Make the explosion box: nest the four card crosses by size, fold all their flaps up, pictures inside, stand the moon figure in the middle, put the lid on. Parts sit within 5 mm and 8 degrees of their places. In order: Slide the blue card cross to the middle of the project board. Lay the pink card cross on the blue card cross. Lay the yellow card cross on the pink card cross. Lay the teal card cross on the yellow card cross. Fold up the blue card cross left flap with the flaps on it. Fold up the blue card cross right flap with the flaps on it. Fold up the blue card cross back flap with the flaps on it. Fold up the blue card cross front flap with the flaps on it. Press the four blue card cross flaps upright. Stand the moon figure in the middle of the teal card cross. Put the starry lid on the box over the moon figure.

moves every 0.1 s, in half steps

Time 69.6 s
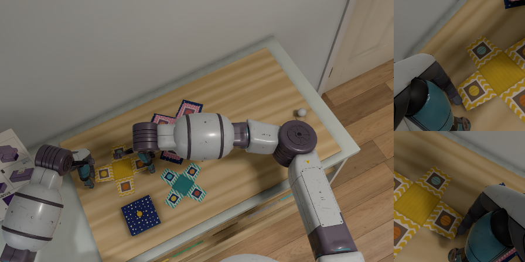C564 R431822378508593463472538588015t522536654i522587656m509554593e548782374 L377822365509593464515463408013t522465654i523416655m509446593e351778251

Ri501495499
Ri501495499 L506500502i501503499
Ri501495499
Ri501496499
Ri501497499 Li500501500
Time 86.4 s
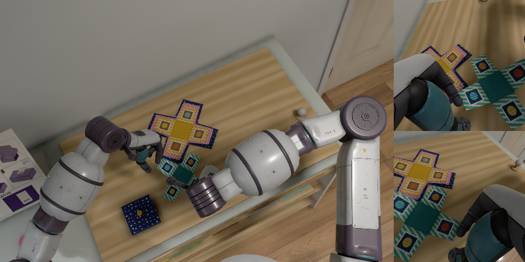C564 R476800344468594490548525584012t522536654i523581655m509554593e583740371 L436801370503594467443475422011t522465654i523420655m509446593e360777278

hold
hold
L500500500
hold
Ri500499499 L500498498i500500501
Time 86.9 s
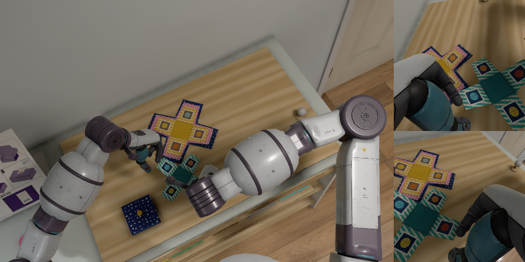C564 R476800344469594489548525584012t522536654i523581655m509554593e583740371 L436801370503594467443474422012t522465654i523419654m509446593e360777278

Ri499499499 L500498498
hold
hold
hold
hold
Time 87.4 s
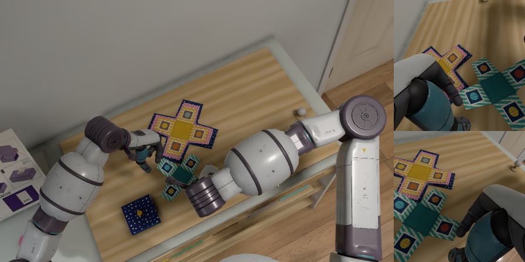C564 R476801344469594489548525584011t522536654i523580655m509554593e583740371 L436800370503594467443474422012t522465654i523419655m509446593e360777278

hold
B501498502
Li500501499 B503493506
Ri499501500 B506486513
B509478519
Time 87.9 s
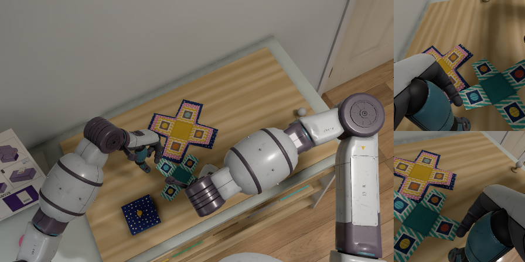C564 R476800345469594489547525585011t522536654i523581655m509554593e582740374 L435800370503594467444475421011t522465654i523420654m509446593e361777277

B512472524
B514468527
R502500502 B515467529
Li500499501 B514468529
B513470527
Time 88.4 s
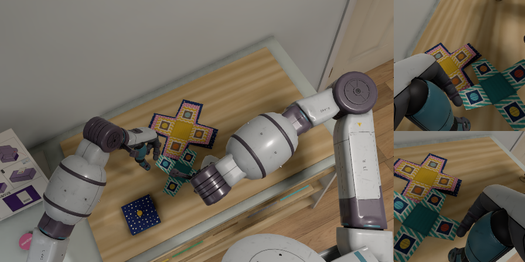C564 R477800351470594486539526588011t522536654i523581655m509554593e580740391 L435800372506594468452474416011t522465654i523420654m509446593e370777272

B511474523
B509480518
B506487512
hold
Ri500499501
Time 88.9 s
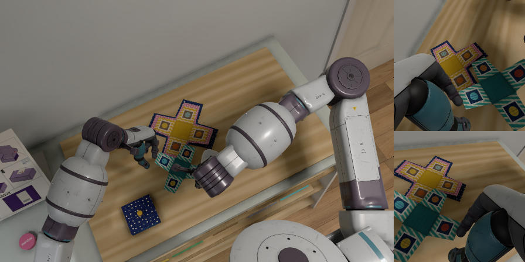C564 R477801356471594484533526591011t522536654i523581655m509554593e578740400 L434800374508594468458474413012t522465654i523419655m509446593e374777270

hold
hold
hold
Ri500500499 Li499500499
hold
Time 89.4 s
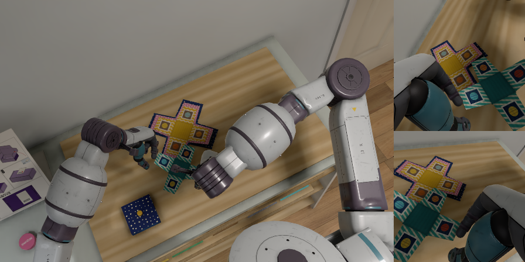C564 R477800355471594484533526591011t522536654i523580655m509554593e578740400 L433800373508594468457474413012t522465654i523419655m509446593e374777270

hold
hold
hold
R500500524 L501500522
R501500548500498500500 L499500546500498500500i500501500
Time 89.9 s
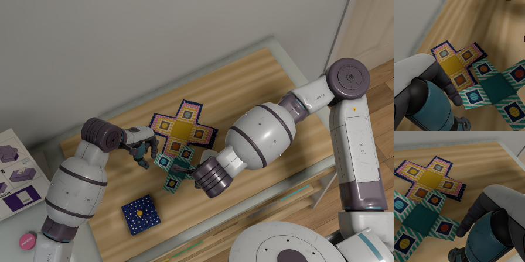C564 R477800357471594484533525591011t522536654i523580655m509554593e579741400 L433800374508594468457475413012t522465654i523419654m509446593e375777271

R503502576500496500500 L499502572500496500500
R502502594500494500500i499501500 L498502586500494500500
R501500602500494500500e556516502 L498500594i499500501e531490578
R501500602502496502500e552512499 L498500594500496502500e533488574
R501498600502496502500e546514499 L500500594502494502500e537490577
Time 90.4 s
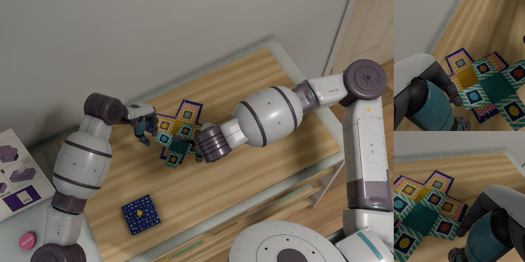C564 R477801380472594482529526592011t522536654i523581655m509554593e592745401 L432800396510594468461474412012t522465654i523419655m509446593e382776289

R502504598502494502500e538518500 L500504592502494500500e537494571
R500524590e530524502 L499524584502494500500e534502558
R501544576502496500500 L497544570i500500499
R501554544 L497558542
R499552516 L499554516
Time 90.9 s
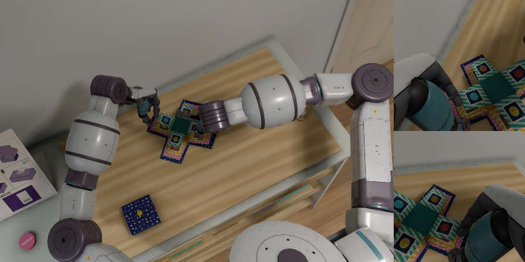C564 R478807401473595481525526593011t522536654i523581655m509554593e599752402 L432806415511594468464474410011t522465654i523420655m509446593e390778304

R500530500 L500534502
R500510496
hold
hold
hold
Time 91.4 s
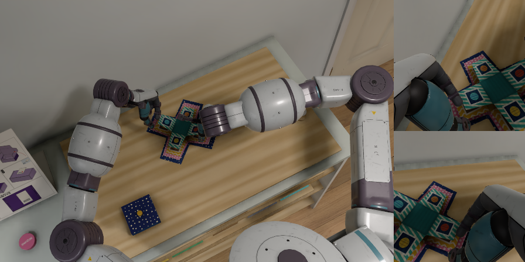C564 R478812401473595482525525593011t522536654i523581655m509554593e599755402 L432812416511594469464474410012t522465654i523420655m509446593e390780304

R498500500
R498500500 L500502500i499499500
R496500502 L500502502
R498500502
hold
